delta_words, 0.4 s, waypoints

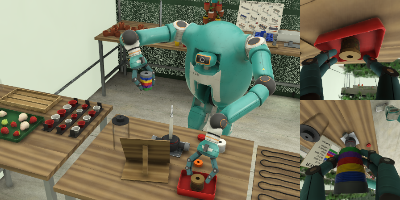R -17 694 1393, 33 88 -34, 71 1 70, 46, tips 0 -32 145, 12 32 147, -12 32 147. L 204 917 1016, -34 81 -48, 81 0 -58, 64, tips 0 41 146, 12 -39 147, -12 -40 147. Base. Camera 975, 0 49 87, 100 -1 0

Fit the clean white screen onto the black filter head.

R down 1 tipaway 0 close 15t500514497i500490498m500488498 L right 36 up 34 away 45 tipaway 3 cw 21 tipright 8 open 2t500501500i500498500m500499500 B500500500
